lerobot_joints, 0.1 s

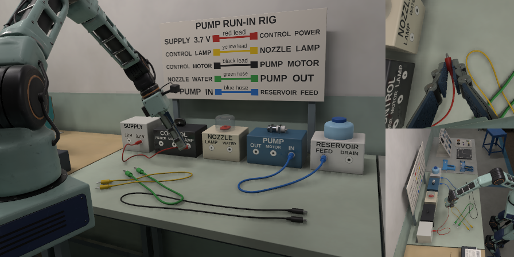R joints -45 49 -22 87 -13 42 90, 594 187 92, 28 -33 -90, -76 -65 0, 12. Torso joints 368. Base. Camera -161 -600 416, 70 67 -25, 68 -73 -6
{"j1.pos": -44.8, "j2.pos": 49.1, "j3.pos": -22.1, "j4.pos": 87.2, "j5.pos": -13.2, "j6.pos": 42.4, "j7.pos": 89.8, "grip.pos": 8, "t1.pos": 368.1, "forward.pos": 0.0, "left.pos": 0.0, "turn_left.pos": 0.0}

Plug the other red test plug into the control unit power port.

{"j1.pos": -47.0, "j2.pos": 43.5, "j3.pos": -19.5, "j4.pos": 95.5, "j5.pos": -18.4, "j6.pos": 33.9, "j7.pos": 80.8, "grip.pos": 0, "t1.pos": 368.1, "forward.pos": 0.1, "left.pos": 0.0, "turn_left.pos": 0.0}
